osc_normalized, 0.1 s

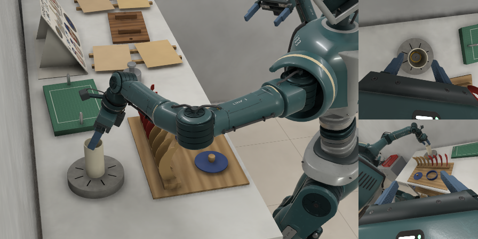R 330 -193 347, 14 93 -34, 96 -21 -19, 110. L 553 430 164, 38 17 -91, 41 -91 0, 73. Base. Camera -306 1463 1161, 40 -71 -57, -86 -51 3

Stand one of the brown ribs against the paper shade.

[0.000, 0.000, 0.000, 0.000, 0.000, 0.000, -1.00, -0.011, -0.014, 0.006, 0.014, 0.002, 0.014, 0.41, 0.000, 0.000, 0.000]
